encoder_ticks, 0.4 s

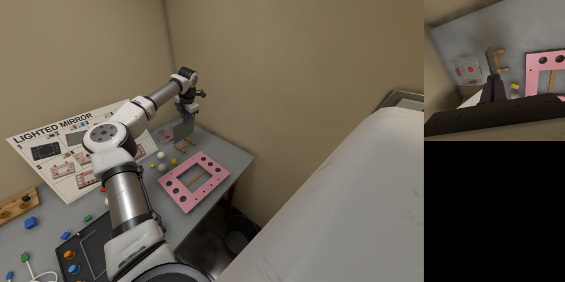R joints -2 104 87 68 91 95 12, 804 -332 178, 21 4 -98, -96 -19 -21, 4. Torso joints 574. Base. Head -38 40. Camera 237 -52 574, 60 -47 -65, -62 -79 0
2029,3226,3036,2823,3078,3133,2190,4,574,0,0,2048,1615,2508

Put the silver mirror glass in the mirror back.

2026,3227,3034,2827,3078,3133,2189,0,574,-3,9,2053,1615,2508
